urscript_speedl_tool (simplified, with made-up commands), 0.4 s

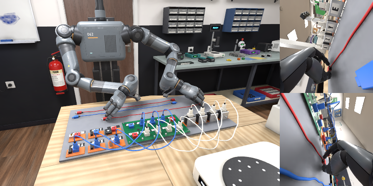R -161 418 663, -67 71 -24, 4 -28 -96, 8, tips 13 30 123, 25 65 125, 6 44 75, -13 40 66. L 335 417 802, 69 70 15, -47 29 83, 9, tips 15 -29 123, 25 -65 125, 6 -44 75, -13 -40 67. Base. Camera 444, 0 41 91, 100 1 0

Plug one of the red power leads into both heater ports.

right: speedl(in_tool([0.000, 0.000, 0.000, 0.00, 0.00, 0.00]), a=5)
right: rq_move(251)
right: set_thumb([-0.001, 0.016, -0.001])
right: set_index([-0.001, -0.019, 0.002])
right: set_middle([0.000, 0.000, 0.000])
right: set_ring([0.000, 0.000, 0.000])
left: speedl(in_tool([0.000, 0.000, 0.000, 0.00, 0.00, 0.00]), a=5)
left: rq_move(245)
left: set_thumb([0.001, -0.013, 0.002])
left: set_index([0.001, 0.010, 0.000])
left: set_middle([0.000, 0.000, 0.000])
left: set_ring([0.000, 0.000, 0.000])
set_base([0.000, 0.000, 0.000])
